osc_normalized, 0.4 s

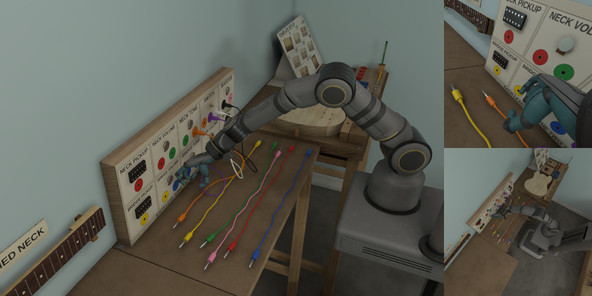R 598 182 85, -1 37 -93, 94 31 12, 24, tips 14 14 90, 13 65 91, 5 37 62. Base. Camera 114 960 797, 37 -76 -53, -90 -43 -2

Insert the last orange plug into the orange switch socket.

[0.026, 0.066, -0.143, 0.187, 0.151, -0.301, 0.40, 0.000, 0.000, 0.000, 0.000, 0.000, 0.000, 0.000, 0.000, 0.000, 0.000, 0.000, 0.000]
